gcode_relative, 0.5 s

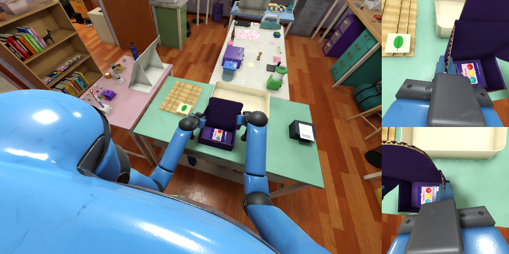R 645 7 189, 53 22 -82, 39 -92 0, 3. L 593 217 149, 79 -4 -62, -5 -100 0, 7. Base. Head 28 56. Camera 92 33 838, 49 26 -83, 47 -88 0

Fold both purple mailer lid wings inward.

T1 G91 G1 X-19.3 Y6.5 Z-8.1 A4.1 B-8.8 C-15.6 S3.2
T2 G91 G1 X-9.0 Y-14.7 Z-8.7 A-0.8 B-9.4 C15.6 S5.0
